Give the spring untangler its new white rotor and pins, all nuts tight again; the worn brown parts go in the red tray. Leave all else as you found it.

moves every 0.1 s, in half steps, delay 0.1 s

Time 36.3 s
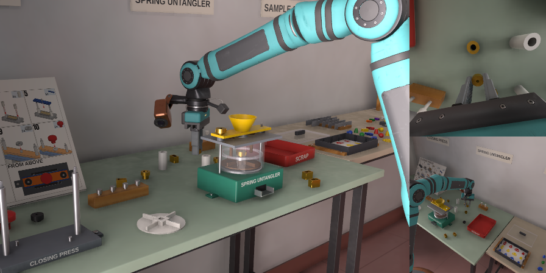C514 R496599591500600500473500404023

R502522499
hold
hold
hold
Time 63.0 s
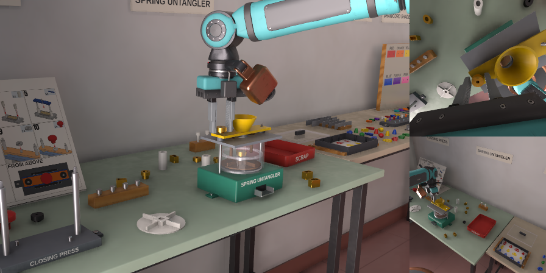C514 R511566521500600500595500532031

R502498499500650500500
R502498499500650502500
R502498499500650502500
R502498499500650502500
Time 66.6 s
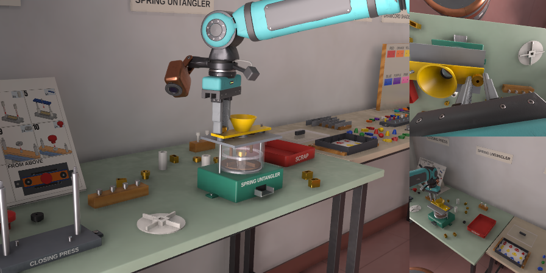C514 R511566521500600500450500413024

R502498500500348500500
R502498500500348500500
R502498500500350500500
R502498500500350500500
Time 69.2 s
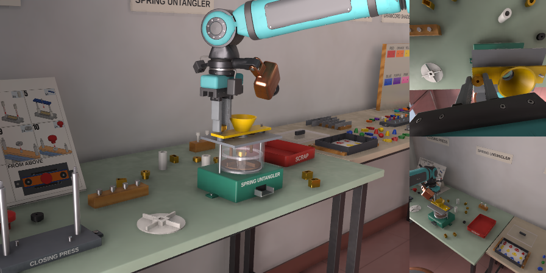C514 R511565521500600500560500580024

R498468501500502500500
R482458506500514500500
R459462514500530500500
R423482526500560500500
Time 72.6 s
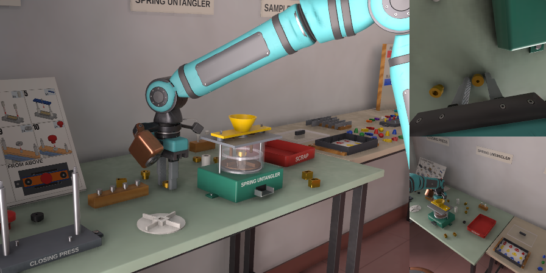C514 R479605533500600500566500425034

R504404499500520502500
R511376499500540500500
R519358499500562500500
R531352500500578500540
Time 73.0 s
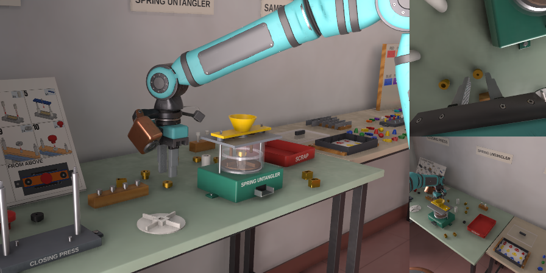C514 R479594533500600500560500420034

R548352500500592500540
R566360500500602500540
R586372502500608500520
R605386502500610500500
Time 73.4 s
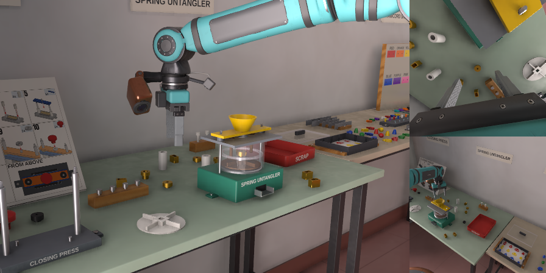C514 R483575533500600500528500404076

R624408501500610500500
R636428500500608500500
R645450500500600500500
R645468500500590500500
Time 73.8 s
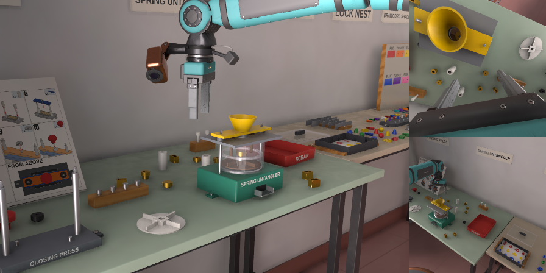C514 R501558533500600500465500406086

R628490500500572500500
R603510500500554500500
R566530500500532498500
R535542499
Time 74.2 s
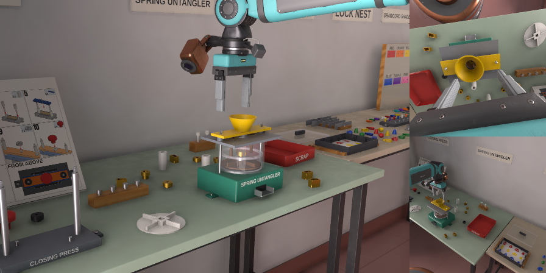C514 R520555533499600500430499429086

R515544500500506498500
R506540500
R504526499
hold
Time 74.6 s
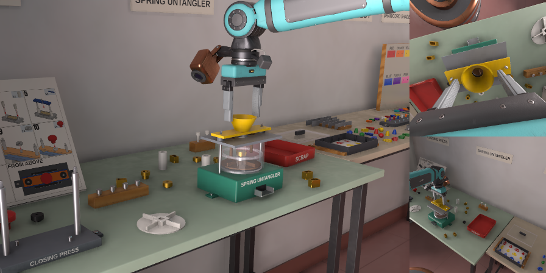C514 R524560533500600500425500434086

hold
hold
hold
R500498500500500500475
hold
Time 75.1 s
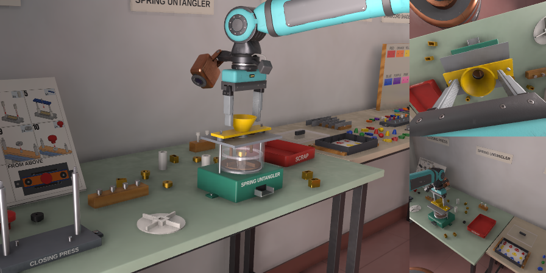C514 R525563533500600500425500434086

hold
R502498499
R502498499
hold
R502498499500500500490
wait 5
R502470500
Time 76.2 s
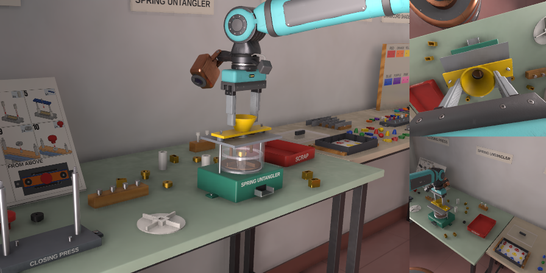C514 R525563533500600500425500434068

R499448498
R481446487
R458462473
R423482453
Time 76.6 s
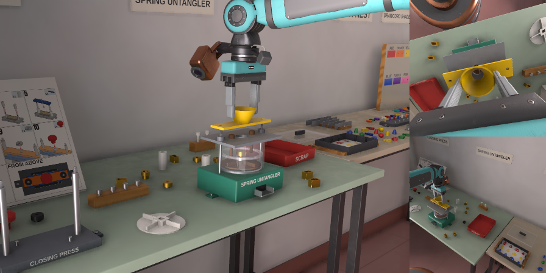C514 R524557532500600500425500434068

R398494439
R380496428
R373498422500500502500
R370498421
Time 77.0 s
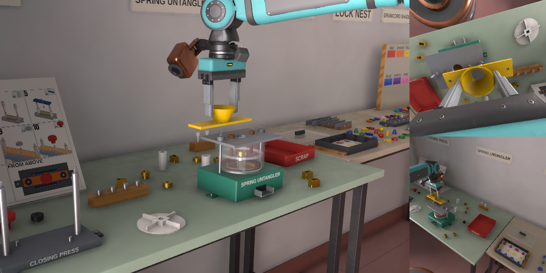C514 R511556525501600500425501434068

R372506421
R382530428
R397560436
R418594450
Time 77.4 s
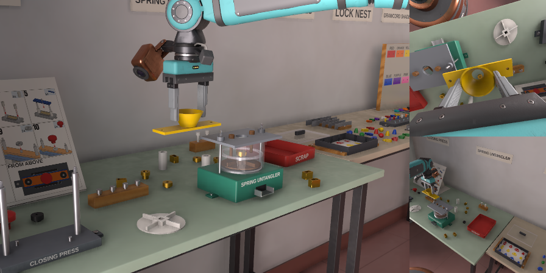C514 R490558513500600500425501434068

R440618462
R459636473
R475644483
R486642490
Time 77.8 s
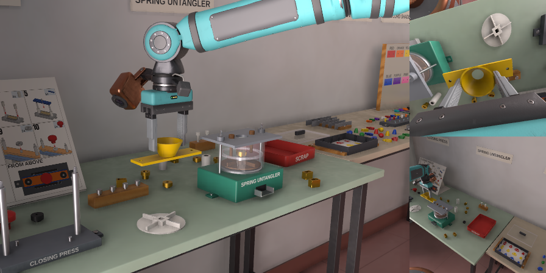C514 R480576507500600500425500434068

R493630494
R499604496
R502576499
R502544499
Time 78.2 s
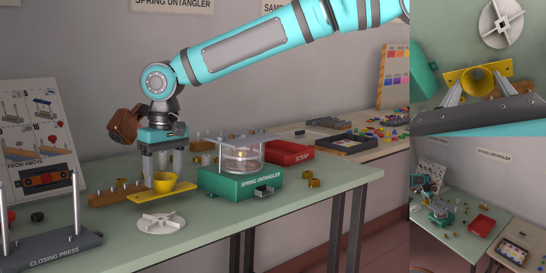C514 R478594506500600500425500434068

hold
R502506500
hold
hold
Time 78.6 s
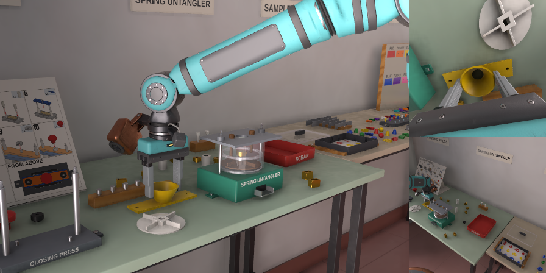C514 R478599506500600500425500434068

R502498500500500500517
hold
hold
hold
hold
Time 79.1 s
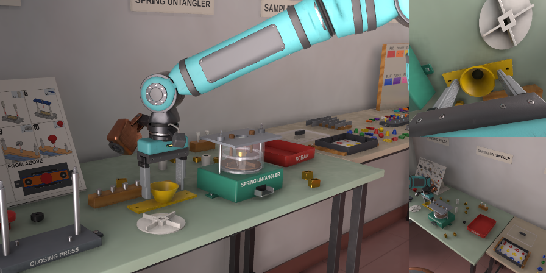C514 R478600506500600500425500434085

hold
R502468499
R502436500500504500500
R506394501500522502500
R513366505500546500500
R526352513500576500500
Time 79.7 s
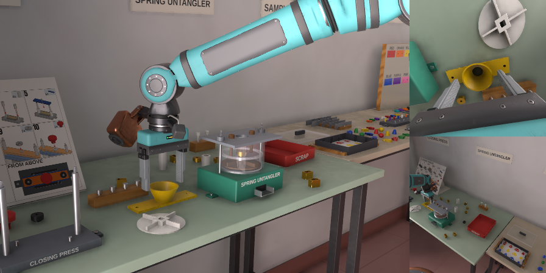C514 R478593506500600500423500436085

R544348522500596500460
R570364534500614500460
R593386547500622500460
R616420561500628500462
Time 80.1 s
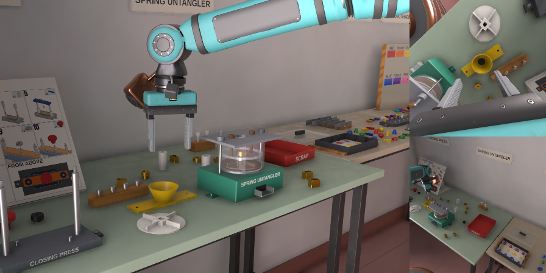C514 R483571509500600500403500474062

R631450569500628498500
R642476574500622498500
R640494573500610498500
R620516562500590498500
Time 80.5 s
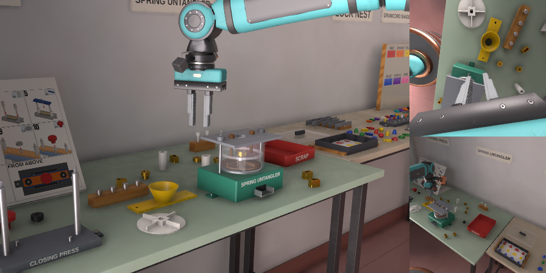C514 R501561518499600500408500539024

R593536547500568498500
R558554530500542498500
R531558516
R515544506
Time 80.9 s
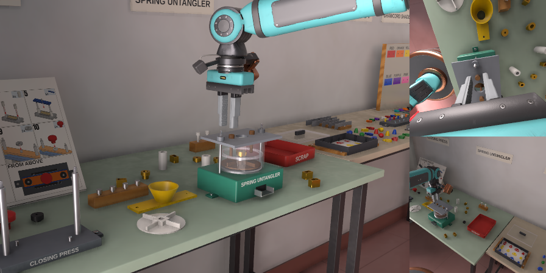C514 R515564526499600499429500571024

hold
hold
hold
hold
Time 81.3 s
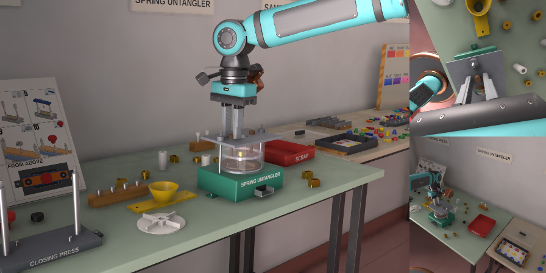C514 R518571527500600500434500575024

hold
R500498500500502500487
hold
hold
R502498499
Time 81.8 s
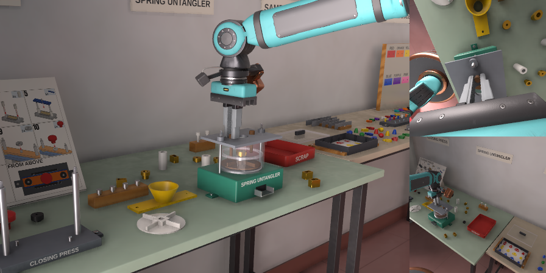C514 R518571527500600500434500575013

hold
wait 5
R502472499
R502446499
R502414499
